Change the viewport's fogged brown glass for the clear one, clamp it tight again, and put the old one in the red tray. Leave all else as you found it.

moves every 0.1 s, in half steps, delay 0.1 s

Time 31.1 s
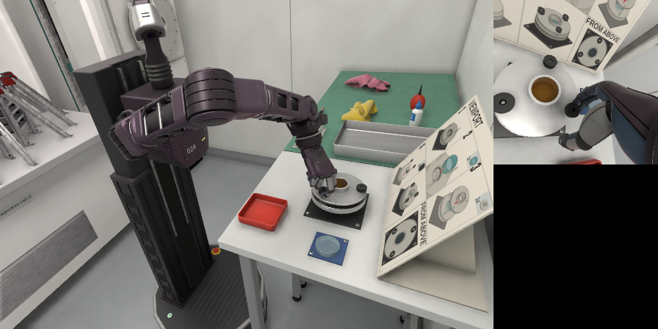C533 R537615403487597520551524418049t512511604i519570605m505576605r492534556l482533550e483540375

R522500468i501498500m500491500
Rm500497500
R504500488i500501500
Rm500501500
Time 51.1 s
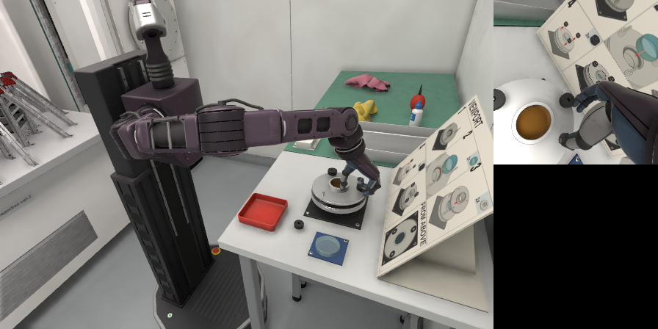C533 R556616395476597502597524489044t512511604i517570605m505567605r491533556l482533550e485553370

R503500565i503494500
R526500538i502490501
R535500488i501496500m502490499
R522500437i500500501m501494499
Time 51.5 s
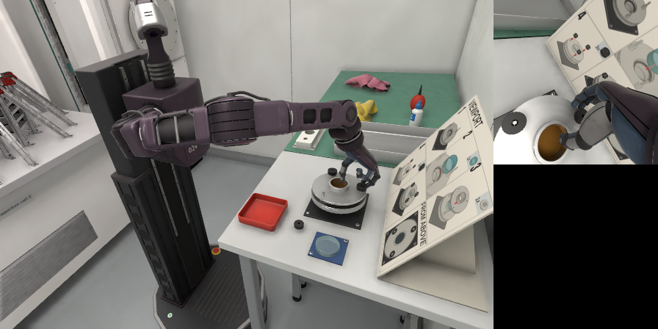C533 R560616404476597501597524490044t512511604i520567605m505569605r491533556l482533550e489555376

R488500426i500501500m500499500
R455500455
R456498503
R484498537i500501500m500501500
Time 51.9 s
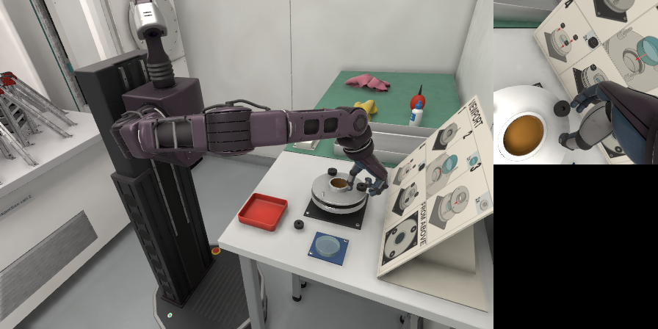C533 R557616393476597502597524491043t512511604i520567605m505567605r491533556l482533550e484554368

R505498554
R501500572i502498500
R503500565i503494500
R526500538i502490500
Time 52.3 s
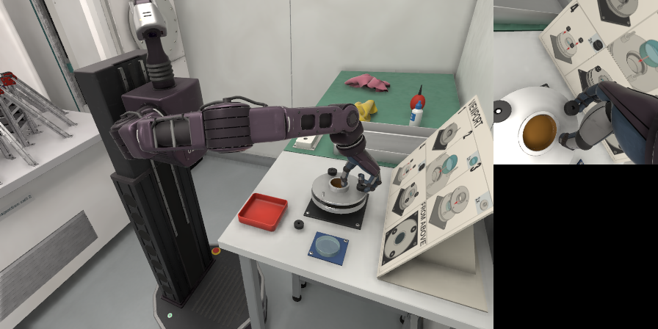C533 R558616401477597502597524489050t512511604i520573605m503576605r491533556l482533550e487553373

R536500485i500496500m502489500
R522500437i500499500
R488500426i500501500m500499500e476498458
R455498455e462478448
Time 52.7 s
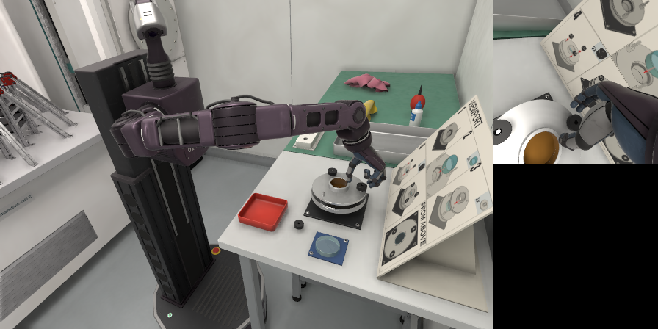C533 R562616397476597502596524490042t512511604i520566605m506566605r491533556l482533550e487556372

R456496503e473474470
R484498537
R507500556
R502500571
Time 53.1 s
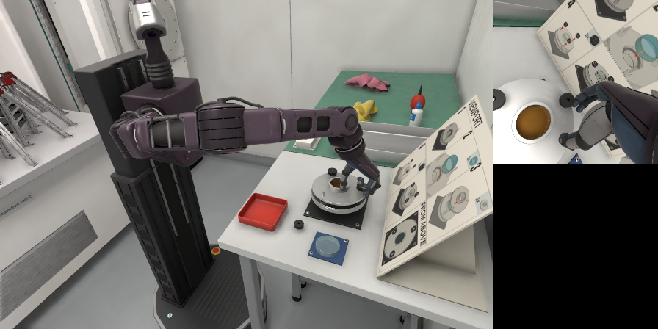C533 R556616395476597502597524489044t512511604i517569605m506567605r491533556l482533550e485553370

R504500567i503495500
R524500539i502491500
R535500488m501490499
R522500437i501500500
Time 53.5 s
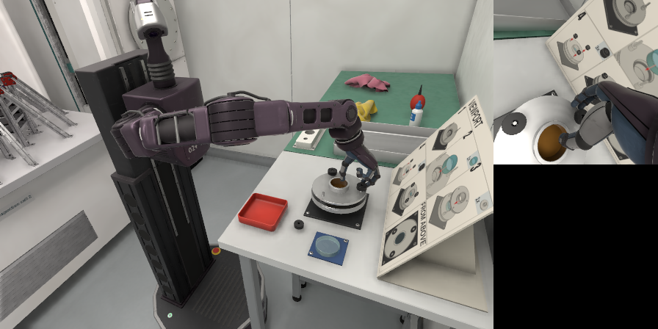C533 R560615404476597501597524490044t512511604i520567605m505569605r491533556l482533550e489555376

R488502426i500501500m500499500
R455500455
R455496501
R483496538m500501500
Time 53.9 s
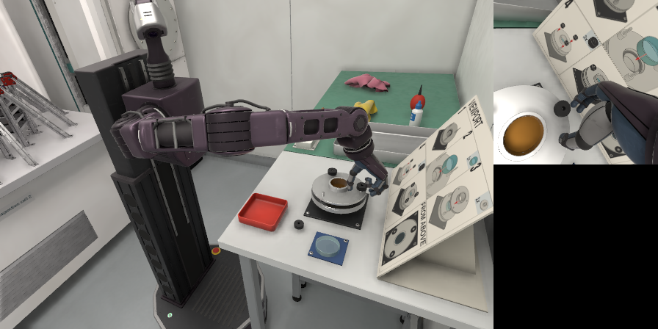C533 R557616393476597502597524491043t512511604i520567605m505567605r491533556l482533550e484554368

R507498556
R502500571
R504500567i503494500
R525500536i502490500
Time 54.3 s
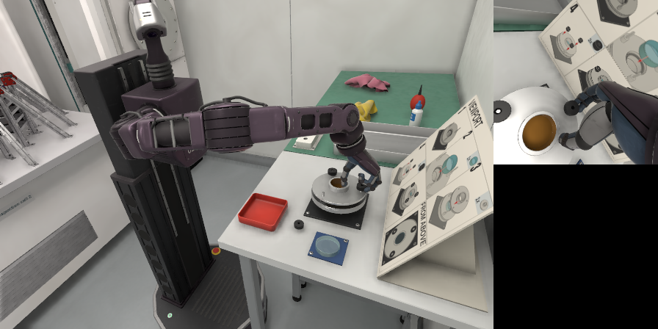C533 R558615401476597502597524489050t512511604i520573605m503575605r491533556l482533550e487553373

R534500486i500496500m502490500
R522500437i500500501
R489502427i500501500m500499500e475498459
R455500455i500501500
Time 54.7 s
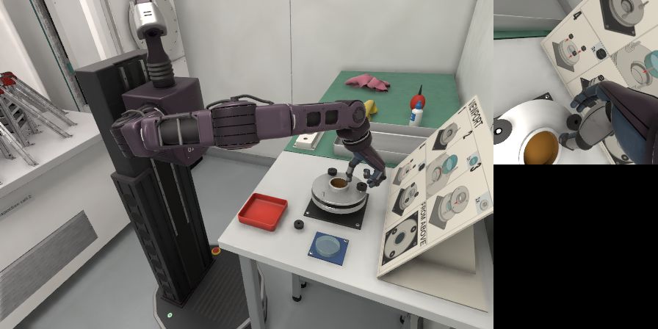C533 R562616397476597502596524490043t512511604i520567606m506567605r491533556l482533550e487556372

R453496503
R484496537
R507500556
R502500571
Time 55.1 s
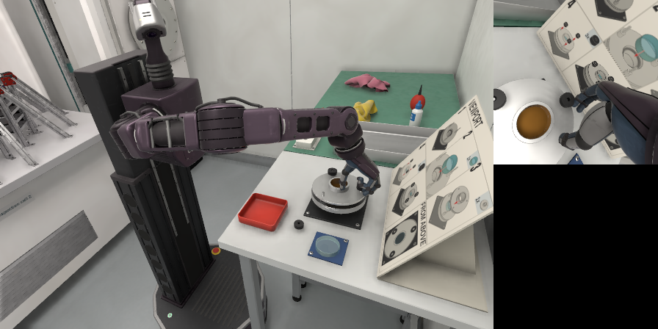C533 R556615395476597502597524489044t512511604i517570605m505567605r491533556l482533550e485553370

R504500567
R525500536i502491500
R538500503i500497500m501490499
Ri499500500m500496500
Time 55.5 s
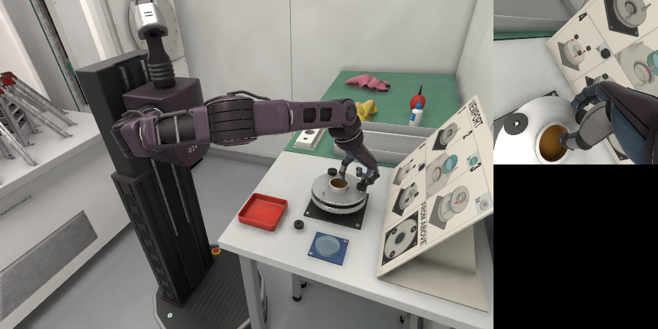C533 R560615404476597501597524490044t512511604i521567605m505569605r491533556l482533550e489555377

Ri499501500m500499500
Ri500501500m500501500
R498498504m500501500
R499498503501498497500t500504500i500496500m500496500
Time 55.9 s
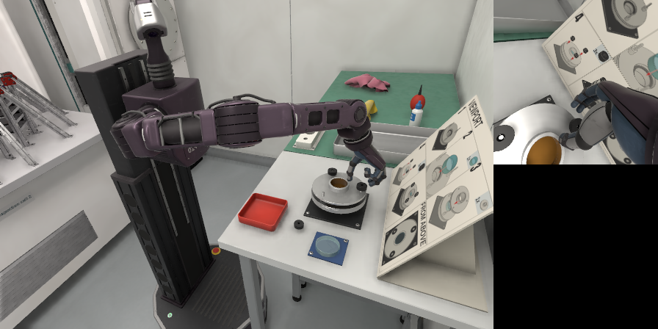C533 R563616403476597502597524491043t512511604i520567605m505567605r491533556l482533550e490556377

R501500497500494493500t500505500i500498500m500497500
R498502494499490488500t500504500i500496500m500496500
R495504489500486483500t500506500i500497500r500500499
R492504488500482478500t500499500i500500501m500500501r500501500
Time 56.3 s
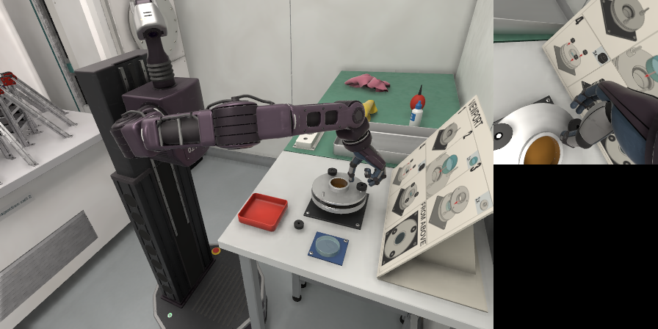C533 R563616402481598501598519495036t513516604i520564605m505564605r491533556l482533550e488556374

R493504486500480476500t500499500i500499500m500500501
R494502487500480478500m499500500
R495502489500484483500m500499499
R496502493501488487500
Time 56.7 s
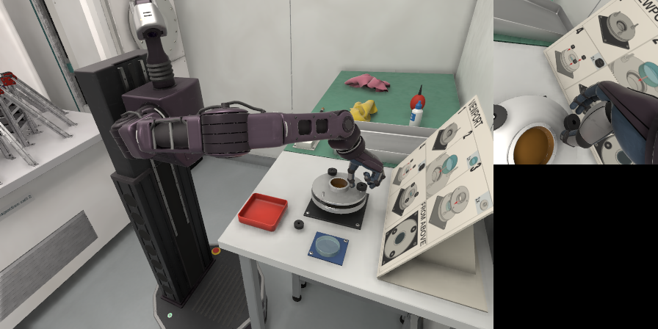C533 R562617399495600499600505508035t512515604i520563605m505563606r492534556l482533550e483556366

R496502498
hold
hold
R499498503499500498500t500506500i500494500m500495500
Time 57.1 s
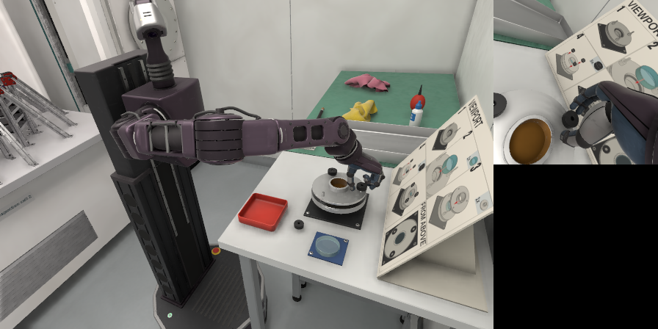C533 R562617399500600500599500511034t512515604i520563605m505563605r492534556l482533550e482556365

Rt500502500i500499500m500499500
Rt501508499i500496500m500497500r500500499l500500499
Rt500504500i500495500m500496500r500499500l500501500
Rt500504500i500495500l501500500
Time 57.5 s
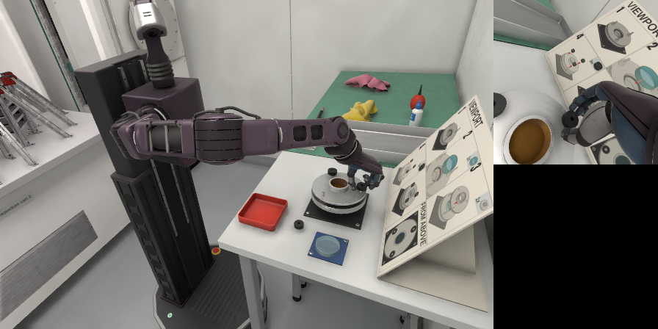C533 R562617399500600499599500512023t513522604i520557605m505558605r492534555l482533550e482556364

Rt500503500i500495500m500496500l500500501
Rt500499500i500499500m500496500
Rt500505499i499497499m500498500l500500499
Rt501512497i499494498m500496498r500500498l500500498
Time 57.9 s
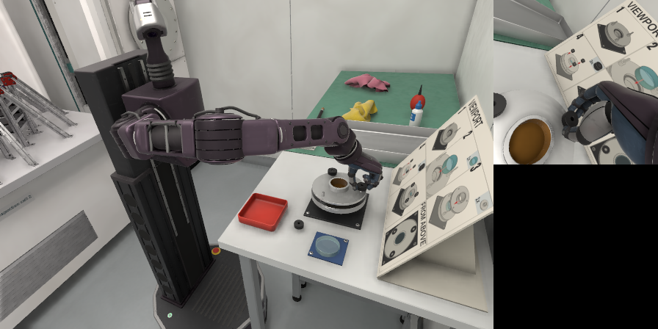C533 R562617399500600499599500512020t513522604i520556606m505554605r492533556l482533550e482556364

Rt502518494i499491497m500494497l501500498
Rt502516495r500500497l501500498
Rt502513496l501500498
Rt501510498i499492498m499496499r500500498
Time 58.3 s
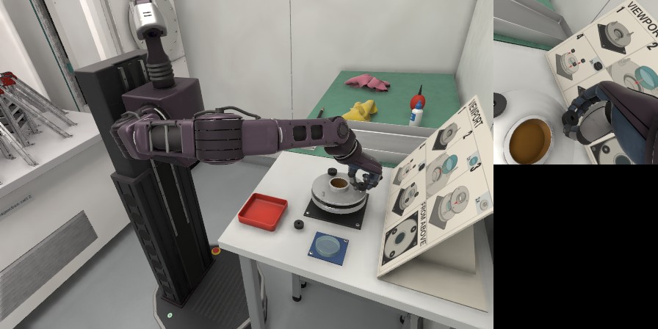C533 R562617399500600499599500512017t513525604i520555605m506554604r492533553l483533548e482556364

Rr500500498l500500498
Rr500500498l500500498
Rt502511497m500497499r500500498
hold
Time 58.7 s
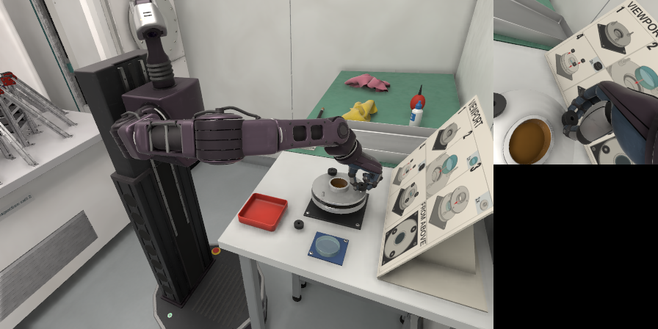C533 R562617399500600499599500512017t512524604i521555605m505553604r492533551l482533545e482556364

Rr500501498l500501498
R498498504500494500500
R499498503501486502500
R499496503501478502500
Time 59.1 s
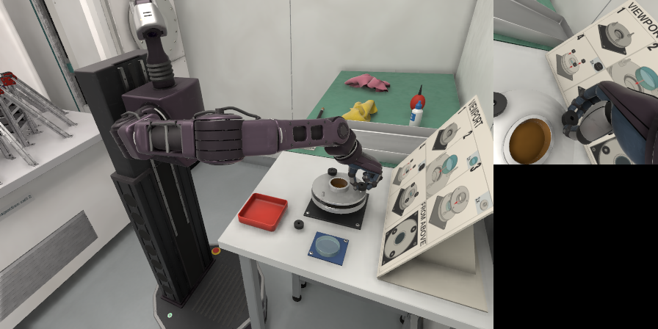C533 R562617399500600500599500515017t512524604i521555605m505553604r492534549l482534544e482557364

R499494503503476501500r500501499l500501499
R499494503502478499500
R498496504500482500500
R498496504500488500500
